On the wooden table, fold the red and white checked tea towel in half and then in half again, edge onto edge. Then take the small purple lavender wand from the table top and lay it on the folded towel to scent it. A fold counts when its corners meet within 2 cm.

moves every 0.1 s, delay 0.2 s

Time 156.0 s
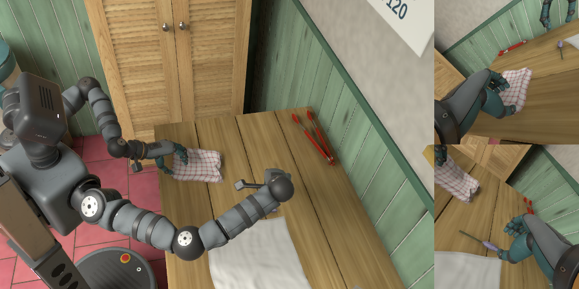C548 R537732405502600504512496599044t515517624i521576625m504576625r487577622l473578609e480701350 L463744443540592499420535451045t514483625i521424626m504423625r487423621l472421609e388697489

L492485508
L494492505
hold
hold
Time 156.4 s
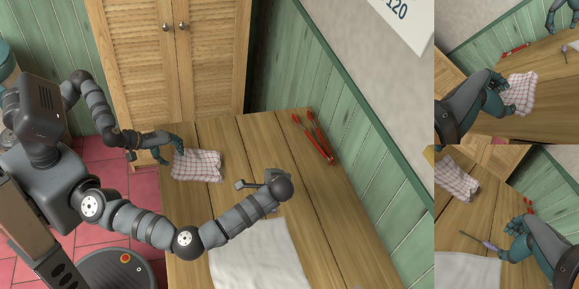C548 R537732406502600504512496599044t515517624i521576625m504576625r487577622l473578609e480701350 L460737447540592499420535452044t515482625i521424626m504423625r487423621l472421609e384693491

hold
hold
R498511500500499500500t500503500i500498500m500497500r500496500l500498500 L493497510500499502500
R499523500t500505500i500496500m500495500r500495500l500496500 L486495521499499504500
R500529500500499501500i500496500 L481493530498499505500e469495516
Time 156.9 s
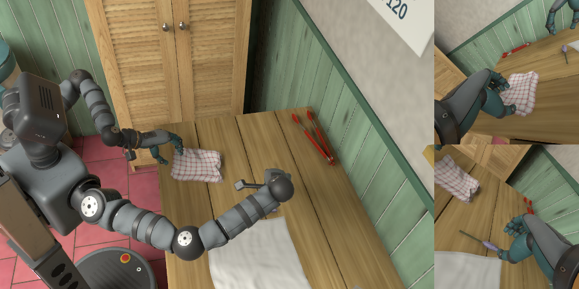C548 R537734405502600504511496599043t515518624i521576625m504576625r487576622l473578609e480701350 L459737448539592499419534451044t515482625i521424626m504423625r487423621l472421609e382693492

R499530500t500501500i500501500m499500500l500497500 L478491535498498506500e464492515
R499527499t500506499i500498500m500499500 L476491538499498506500e461493513
R498523499t500501500i500499500 L474491539498498507500e460496511
R498517499t500505500i500497500 L474490540498498507500e461497508
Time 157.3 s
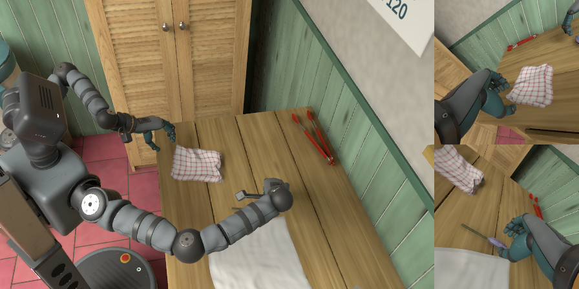C548 R537747406501600504510496599036t515522624i521574625m504573625r487572622l473574609e480704349 L450734464531595498418525448044t515482625i521424626m504423625r487423621l472421609e366690499

R498512499t501511498i500494499m500496499 L475491540498497507500
R499506500t500498500i500499500m500499500 L477492537498497507500
R499502500m500501500 L479492534498498506500
L481492531499498506500
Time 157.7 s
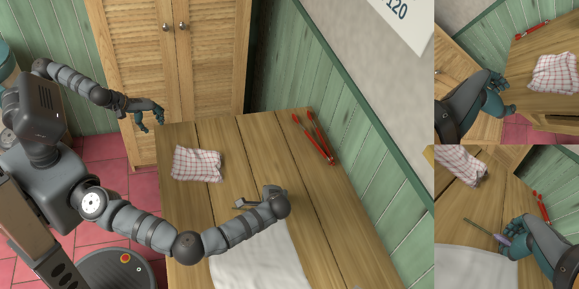C548 R537754405501600504510496599024t516530623i521568625m504569625r487572622l473574609e479705349 L439730481520598495418514444044t515482625i521424626m504423625r487423621l472421609e349690502

L482494527499498505500
L485495522499499504500
L488496517499499503500
L493498509
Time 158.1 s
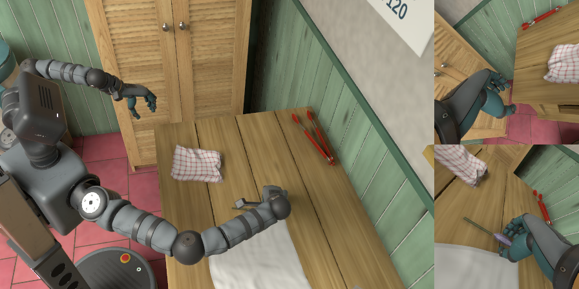C548 R537754405501600504510496599033t515523624i521571625m504571625r487572622l473574609e480705349 L432728493513599493419507442044t515482625i521424626m504423625r487423621l472421609e341691502

L497499503
hold
hold
Rt500502500i500498500m500498500r500496500l500498500
R498500499t500504500i500496500m500496500r500494500l500496500
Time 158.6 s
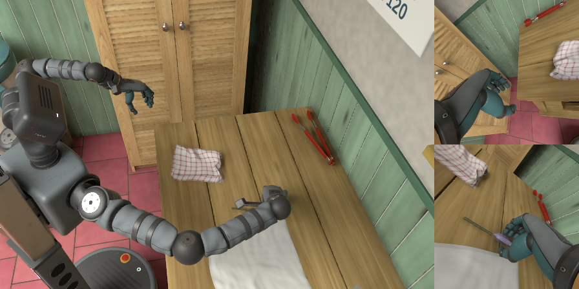C548 R537754405501600504510496599033t515523624i521571625m504571625r487572622l473574609e480705349 L430727496512599493419506442044t515482625i521424626m504423625r487423621l472421609e339691502

Rm500496500r500494500l500496500
Rt500504500i500496500m500496500r500494500l500495500
R498500500t500503500i500496500m500496500r500494500l500495500
Rt500503500i500496500m500496500r500494500l500495500
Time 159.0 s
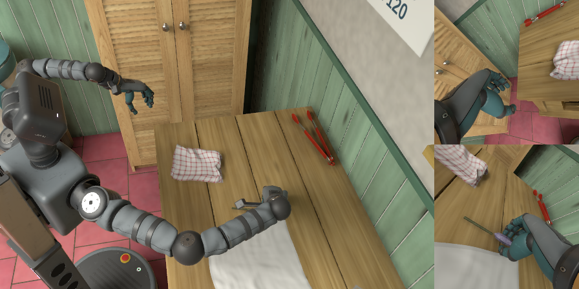C548 R537754405501600504510496599025t515527624i521566625m504567625r487565622l472569609e479705349 L430727496512599493419506442044t515482625i521424626m504423625r487423621l472421609e339691502

Rt500503500i500496500m500496500r500494499l500494500
Rt500504500i500496500m500496500r500494499l500494500
Rt500504500i500496500m500496500r500494500l500494500
Rt500499500i500501500m500495500l500494500
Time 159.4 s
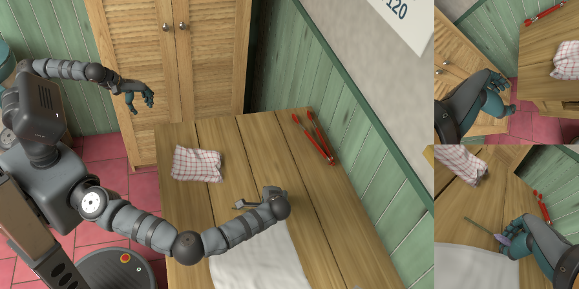C548 R537754405501600504510496599017t515529624i521562625m504562625r487557621l472562609e479705349 L430727496512599493419506442044t515482625i521424626m504423625r487423621l472421609e339691502

Ri500501500m500495500r501500500l500494500
Rm500495500l500495500
Rt500506499i500497499m500500499r500500499l501501500
R498495499t500510498i500495499
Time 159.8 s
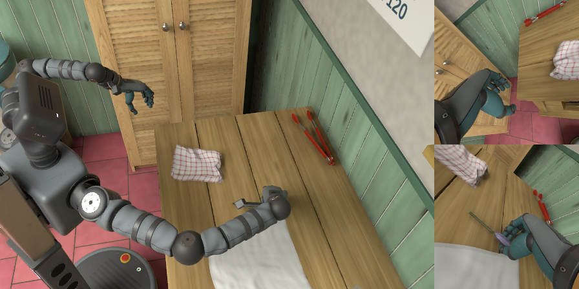C548 R537754405501600504510496599016t516529624i521562625m504557626r488555622l472554610e479705349 L430727496512599493419506442044t515482625i521424626m504423625r487423621l472421609e339691502

R498490499
R498483500t500507498m500498499
R498479500i500495499m500497499
R498478500
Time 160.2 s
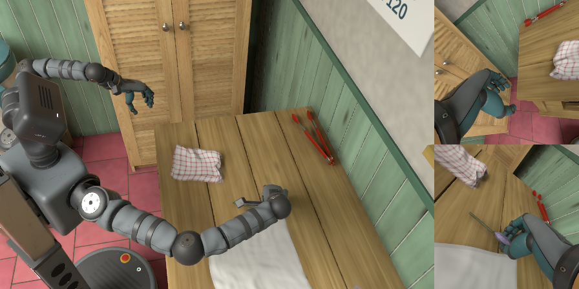C548 R537750405501600504510496599014t515532624i521562626m504560625r487555621l473557610e479705349 L430727496512599493419506442044t515482625i521424626m504423625r487423621l472421609e339691502

R498479500
R498487500
hold
hold
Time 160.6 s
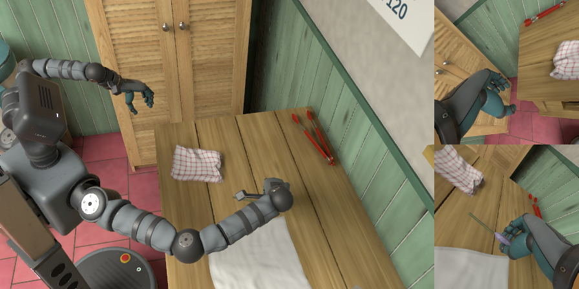C548 R537742405501600504510496599014t515531624i521561626m504559625r487555621l473557610e480703349 L430727496512599493419506442044t515482625i521424626m504423625r487423621l472421609e339691502

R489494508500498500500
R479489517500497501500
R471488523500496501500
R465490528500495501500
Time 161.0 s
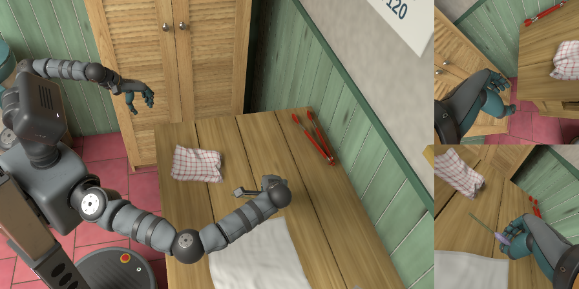C548 R533740409500600504508496600014t515531624i521561626m504559625r487555621l473557610e479703349 L430727496512599493419506442044t515482625i521424626m504423625r487423621l472421609e339691502

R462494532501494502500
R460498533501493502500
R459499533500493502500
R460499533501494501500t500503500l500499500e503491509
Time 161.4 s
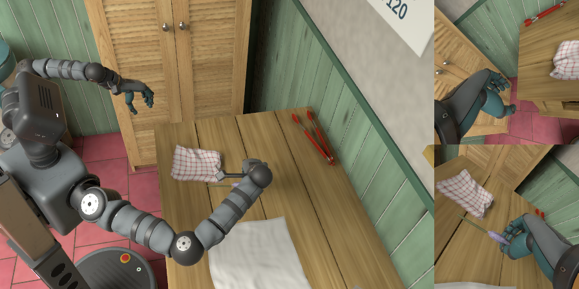C548 R517738423498600504499496600006t515536623i521558625m504557624r487554621l473557610e479704348 L430727496512599493419506442044t515482625i521424626m504423625r487423621l472421609e339691502

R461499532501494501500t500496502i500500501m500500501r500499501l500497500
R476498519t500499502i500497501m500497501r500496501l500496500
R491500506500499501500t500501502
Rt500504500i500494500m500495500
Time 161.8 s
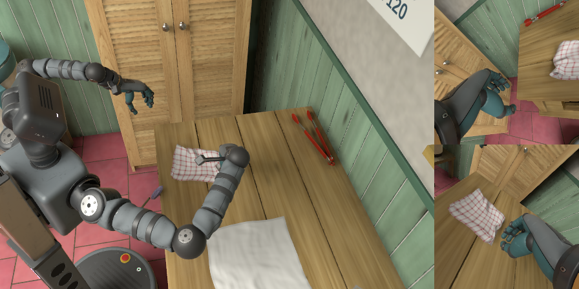C548 R502737435496600504491496600006t515535624i521557626m504556625r487553622l473554610e480701351 L430727496512599493419506442044t515482625i521424626m504423625r487423621l472421609e339691502

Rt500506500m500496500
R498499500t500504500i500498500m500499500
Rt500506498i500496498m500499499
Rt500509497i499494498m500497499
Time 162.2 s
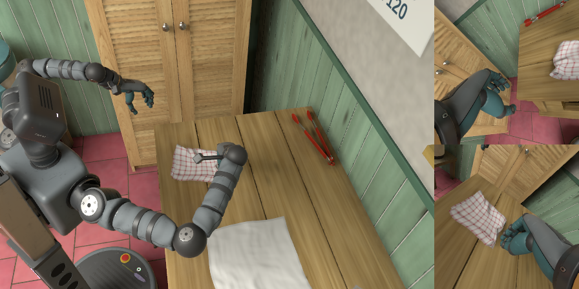C548 R502737435495600504491496599000t515540625i521552626m504551625r487551622l473553610e480701351 L430727496512599493419506442044t515482625i521424626m504423625r487423621l472421609e339691502

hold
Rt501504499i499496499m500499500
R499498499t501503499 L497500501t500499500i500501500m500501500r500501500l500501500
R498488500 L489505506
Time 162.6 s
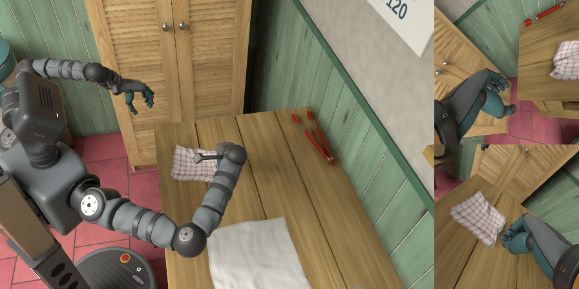C548 R502737436496600504491495599000t514542624i521551626m504550625r487551622l473553610e480701351 L430727496512599493419506442044t515482625i521424626m504423625r487423621l472421609e339691502

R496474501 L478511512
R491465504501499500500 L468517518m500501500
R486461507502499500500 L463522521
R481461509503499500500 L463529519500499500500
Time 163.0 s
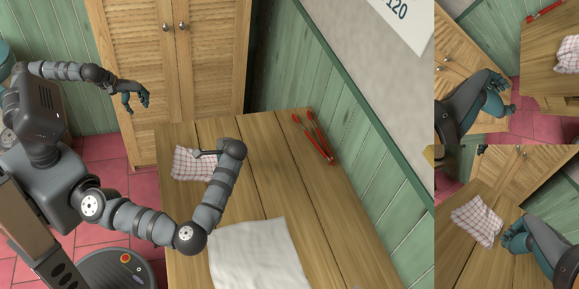C548 R501728436495600505490495599000t515541624i521551626m504550625r487551622l473553610e481698353 L422732501512599493419506442042t515482625i521425626m504424625r488424621l473422609e330695501

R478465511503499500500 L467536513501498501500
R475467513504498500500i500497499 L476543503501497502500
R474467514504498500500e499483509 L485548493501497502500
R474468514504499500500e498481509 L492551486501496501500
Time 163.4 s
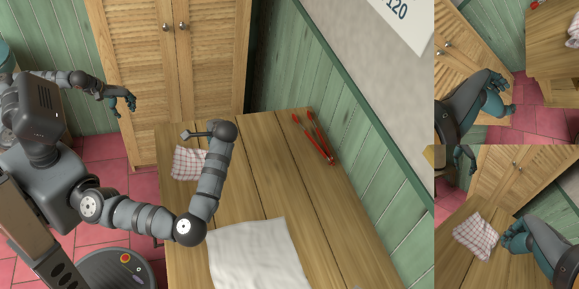C548 R491712442495599510488490599000t515541624i521551626m504550625r487551622l473553610e481693356 L408747506511599494421505439042t515482625i521425626m504425625r488424621l473422609e316704497

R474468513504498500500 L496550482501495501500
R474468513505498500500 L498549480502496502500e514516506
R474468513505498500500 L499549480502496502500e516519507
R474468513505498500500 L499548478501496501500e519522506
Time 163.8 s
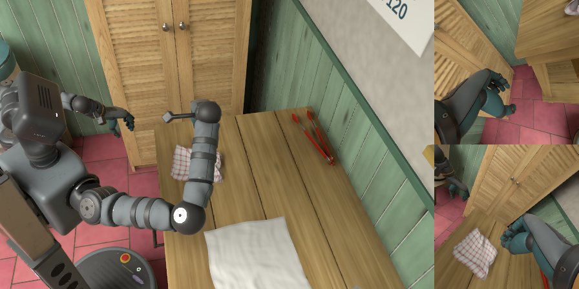C548 R480697448495599516486483598000t515541624i521551626m504550625r487551622l473553610e480685360 L406770499508600496424504435042t515482625i521425626m504425625r488424621l473422609e317711498

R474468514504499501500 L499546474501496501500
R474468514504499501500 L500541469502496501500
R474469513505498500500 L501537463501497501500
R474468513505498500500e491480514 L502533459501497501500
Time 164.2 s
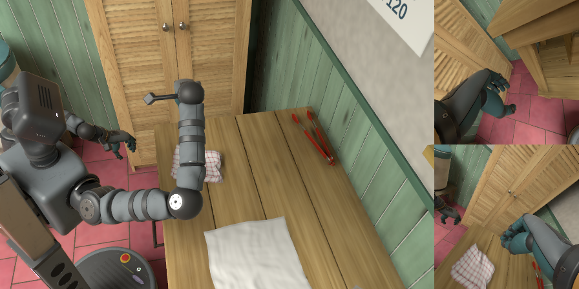C548 R469683455494597522484477596000t515541624i521551626m504550625r487551622l473553610e478677366 L406791488506600499428504430042t515482625i521425626m504425625r488424621l473422609e326723500

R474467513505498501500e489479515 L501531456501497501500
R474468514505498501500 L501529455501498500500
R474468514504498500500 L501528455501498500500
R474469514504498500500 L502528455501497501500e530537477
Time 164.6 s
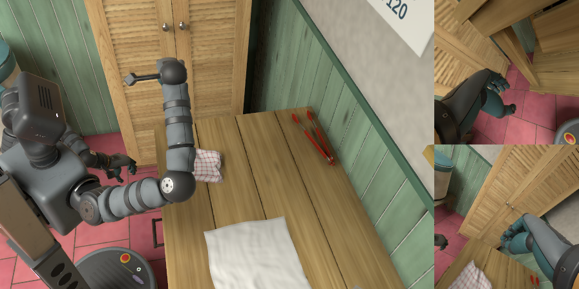C548 R458669462493595529481470594000t515541624i521551626m504550625r487551622l473553610e473668372 L406805469506600500431504428042t515482625i521425626m504425625r488424621l473422609e339741496

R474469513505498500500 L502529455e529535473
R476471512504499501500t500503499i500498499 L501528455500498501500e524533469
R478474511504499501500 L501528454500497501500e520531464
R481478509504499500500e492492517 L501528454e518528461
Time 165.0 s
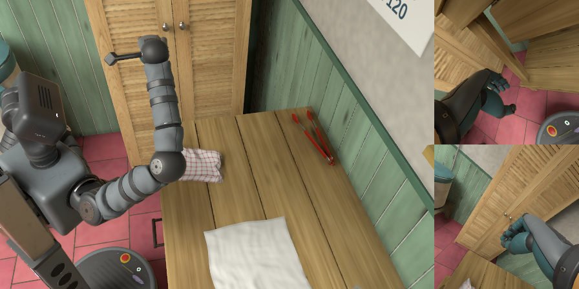C548 R447655468492594534479465591000t515541624i521551626m504550625r487551622l473553610e467660380 L407818449504600501434504425042t515482625i521425626m504425625r488424621l473422609e351757484

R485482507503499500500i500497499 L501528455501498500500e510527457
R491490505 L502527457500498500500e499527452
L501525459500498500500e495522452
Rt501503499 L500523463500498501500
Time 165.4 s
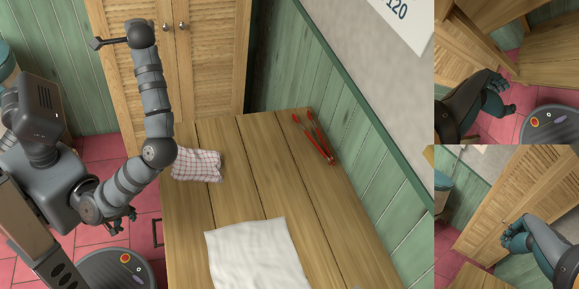C548 R441647472491592538478461589000t514542624i522551626m504550625r487551622l473553610e464657385 L408830429504600502437504423042t515482625i521425626m504425625r488424621l473422609e356770464

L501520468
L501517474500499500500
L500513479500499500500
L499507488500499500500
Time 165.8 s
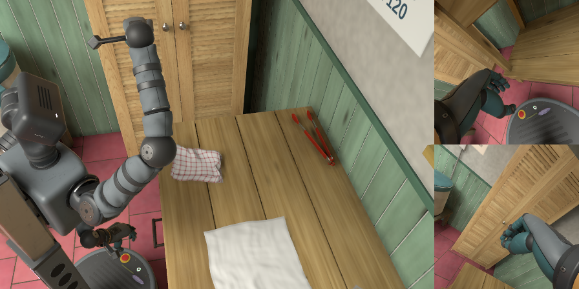C548 R441647471491592538478461589000t515542624i522551626m504550625r487551622l473553610e464657386 L409839414502600503439504421042t515482625i521425626m504425625r488424621l473422609e357774448

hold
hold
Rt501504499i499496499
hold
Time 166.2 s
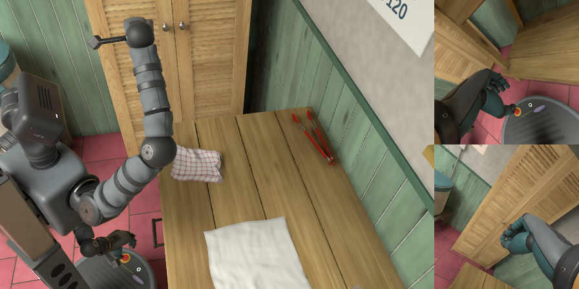C548 R441647471491592538478461589000t515542624i522551626m504550625r487551622l473553610e464657386 L409841411502600503439504421042t515482625i521425626m504425625r488424621l473422609e358775444

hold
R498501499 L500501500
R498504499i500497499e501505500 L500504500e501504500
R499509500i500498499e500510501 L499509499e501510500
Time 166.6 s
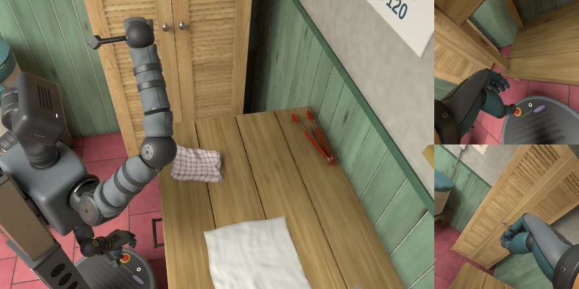C548 R441648471491592538478461589000t515541624i521551626m504550625r487551622l473553610e464657385 L409841411502600503439504421042t515482625i521425626m504425625r488424621l473422609e358775444

R499514500e500515501 L499514500e501515501
R498518500t500504499e501519501 L499519500e500518500
R498523500t500504499e502522499 L499523500e500520499
R498525500t501503499e503523498 L499525499e500521498
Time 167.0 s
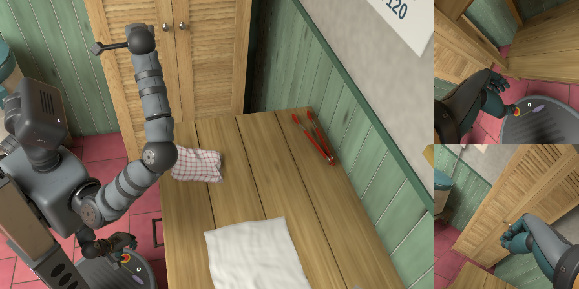C548 R441654471491592538478461589000t514541624i521549625m504550625r487551622l473553610e464664385 L409848411502600503439504421042t515482625i521425626m504425625r488424621l473422609e358781444

R498522499i500501500e501522499 L499522499e500520499
R498519499e500520500 L499520500e500520500
R498519500e500520501 L500519501e500520501
R498520500t501504498m500499500e500520501 L500520501e500520501
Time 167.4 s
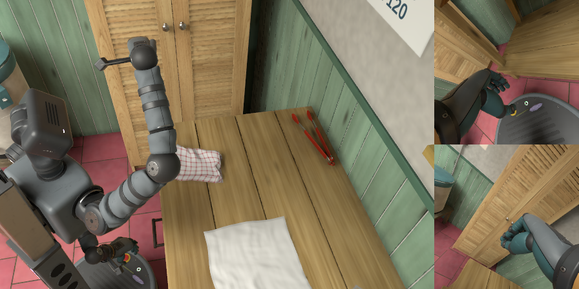C548 R441664471491592538478461589000t514540624i521549625m504550625r487551622l473553610e465673385 L409858411502600503439503421042t515482625i521425626m504425625r488424621l473422609e358790443

R498520500e500521500 L499521500e500520500
R499518499t501505498e500520501 L499519500e500520500
R499519499e500520501 L500519499e500520500
R498519500e500520501 L500519500e500520501
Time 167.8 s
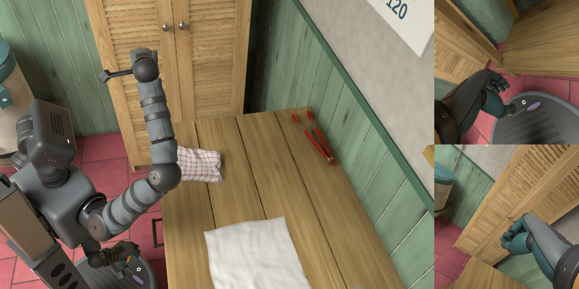C548 R441673471491592538478461589000t514540624i521549625m504549625r487551622l473553610e465682385 L409867411502600503439503421042t515482625i521425626m504425625r488424621l473422609e358799443

R498519500e500520501 L499519500e500520501
R498520500e500520500 L499520500e500520501
R498520500e500520500 L499520500e500520500
R498519500e500520501 L500519500e500520500
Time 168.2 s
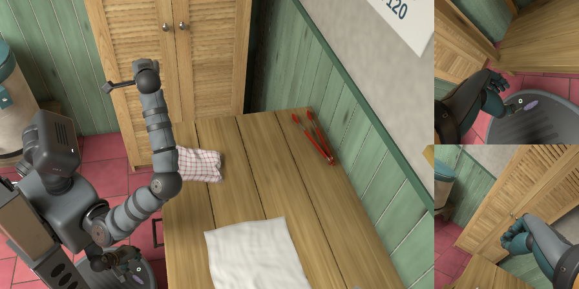C548 R441682471491592538478461589000t514540624i521549625m504549625r487551622l473553610e465691385 L409876411502600503439503421042t515482625i521425626m504425625r488424621l473422609e358808443

R498519500t500504499i501501500e500520501 L499520500e500520500
R499520500e500520500 L499520500e500520500
R499519499e500520500 L499519500e500520500
R498519499e500520501 L500519500e501520501
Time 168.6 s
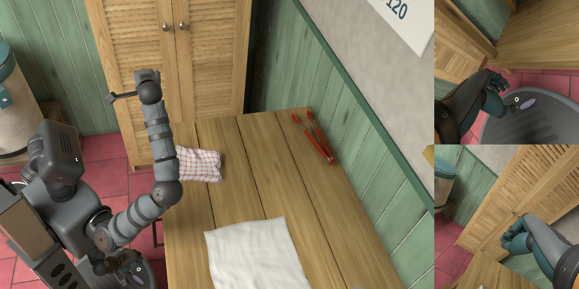C548 R441691472491592538478461589000t514540624i522549625m504549625r487551622l473553610e465700385 L409885411502600503439503421042t515482625i521425626m504425625r488424621l473422609e358817443

R498518500e499520502 L500518500e501520501
R498515500e497518503 L500515500e500520502
R499510500e497513503 L499510500e500515502
R499504500e499507501 L499505500e500507501
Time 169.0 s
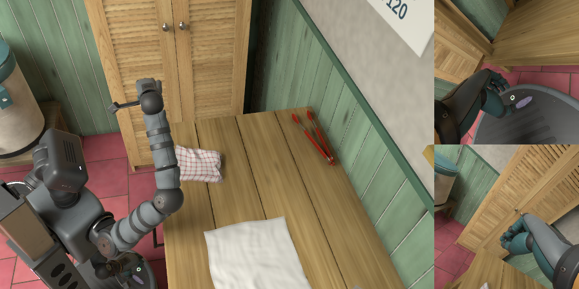C548 R441699471491592538478461589000t514540624i522549625m504549625r487551622l473553610e464709385 L409893411502600503439503421042t515482625i521425626m504425625r488424621l473422609e358826444

hold
hold
hold
L499509498500498500500t500498500i500502500m500501500r500501500l500502500
L499519498500496500500r500504500l500504500
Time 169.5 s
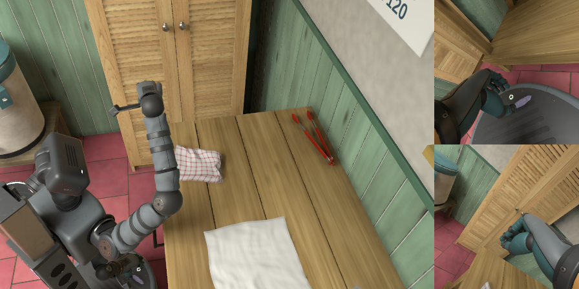C548 R441700471491592538478461589000t514540624i522549625m504549625r487551622l473553610e464710386 L409894411502600503439504421042t515482625i521425626m504425625r488424621l473422609e358828444

L498522498499496500500t500493499i500504500m500502500r500504500l500504500e494502483
L498522498499497500500t500498500i500502500m500501500e491502482
L498521499t500495499i500504499m500502499e494501483
L500518500t500501500i500501500m500502500e497500485
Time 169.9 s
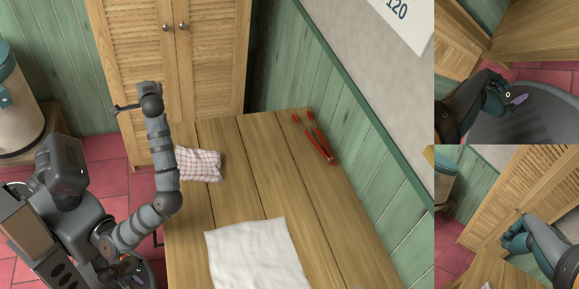C548 R441700471491592538478461589000t514540624i522549625m504549625r487551622l473553610e464710386 L408902410502600502443503418035t515477624i521428626m504426625r488428621l473426609e356828437

L500515500m500502500e498500488
L499511500i500499500e500500491
L499505500e500500496
hold
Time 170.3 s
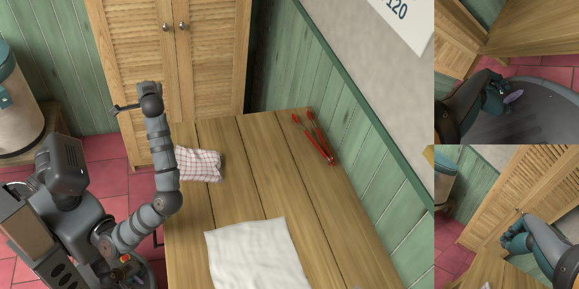C548 R441700471491592538478461589000t514540624i522549625m504549625r487551622l473553610e464710386 L408910410501600502444503417033t515477624i521429626m504429625r488428621l473426609e355828432

L500500500
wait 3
L500500500
L501501499
hold
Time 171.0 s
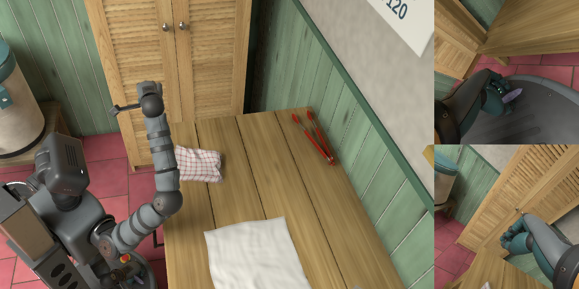C548 R441700471491592538478461589000t514540624i522549625m504549625r487551622l473553610e464710386 L408911410502600502444503417034t515478624i521429625m504429625r488428621l473426609e355828431

hold
hold
Lt500495500i500504500m500505500r500504500l500505500
hold
Li500504500m500505500r500504500l500505500
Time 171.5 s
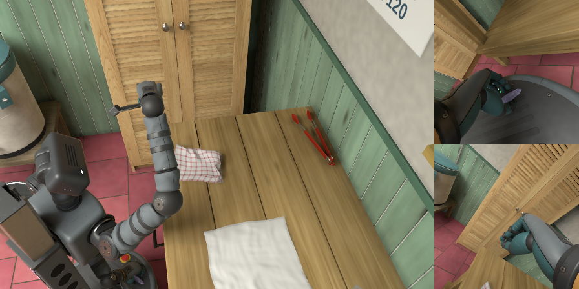C548 R441700471491592538478461589000t514540624i522549625m504549625r487551622l473553610e464710386 L408911410502600502444503417032t515477624i521430625m504430625r488429621l473428609e355828431

Lt500496500i500505500m500505500r500504500l500505500
Lt500496500m500505500r500504500l500505500
Lt500496500i500505500m500505500r500504500l500505500
Lt500496500i500505500m500505500r500504500l500505500
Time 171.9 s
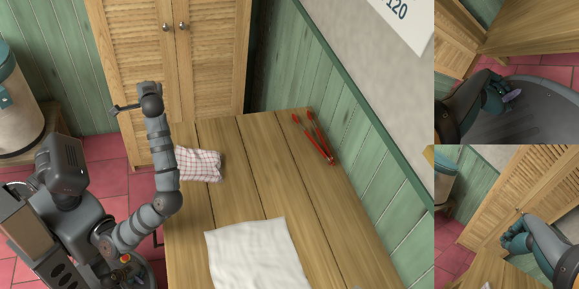C548 R441700471491592538478461589000t514540624i522549625m504549625r487551622l473553610e464710386 L408911410502600502444503417020t515471624i521436625m504437625r488435621l473435609e355828431

Ri500501500 Lt500501500i500503500m500501500r500504500l500505500
Lt500496499i500501499r500506500
L499500500t500494498i500501499m500501499
Lt500492498i500502499m500502499r500504500l500501500
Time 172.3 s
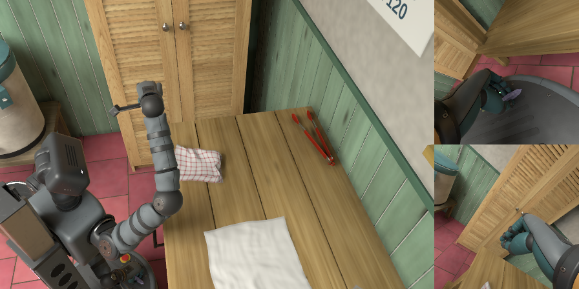C548 R441700471491592538478461589000t514540624i522549625m504549625r487551622l473553610e464710386 L409911410502600502444503417017t515471625i521438626m504439626r488440621l473440609e355828431

Li500503499l500502500
Lt500495499m500503499
Lr500501500l500501500
hold
hold
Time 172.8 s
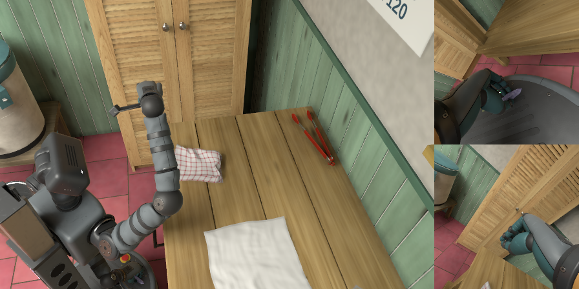C548 R441700471491592538478461589000t514540624i522549625m504549625r487551622l473553610e464710386 L408911410502600502444503417015t515469624i521438625m504439625r488444621l473443609e355828431

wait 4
L500499500
L500497500e496501499
L500495500e493501499
L499494500e493501499
L499492500t500497499i500502500e493500500
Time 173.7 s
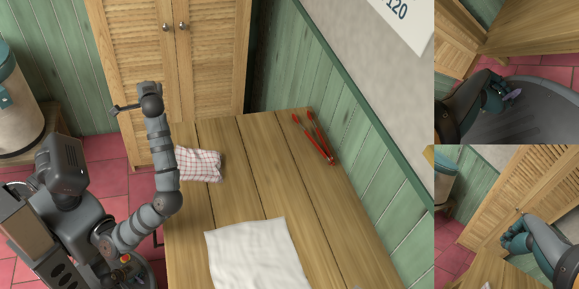C548 R441700471491592538478461589000t514540624i522549625m504549625r487551622l473553610e464710386 L408910410502600502444502417012t515467624i521439625m504440625r488444621l473443609e354828431

L500490500e493500501
L500490500t500499500e493501500
L499491500t500500502i500501501m500504501r500505500l500505500e493501500
L499495500i500502501
